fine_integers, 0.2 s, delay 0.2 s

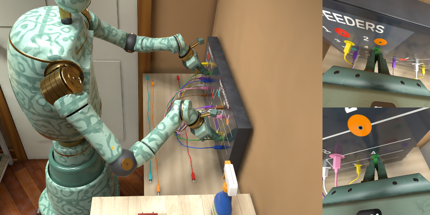R 614 -215 127, 71 -5 -70, -7 -100 -1, 11. L 637 145 196, 71 -3 -71, -5 -100 -1, 11. Base. Camera 257 -1037 1026, 11 74 -66, 99 -12 4
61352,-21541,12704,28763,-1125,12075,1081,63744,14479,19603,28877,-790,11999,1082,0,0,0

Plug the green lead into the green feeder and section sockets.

63058,-21621,12318,28504,-989,12613,0,65402,14411,19115,28597,-748,12599,0,-43,1,-3
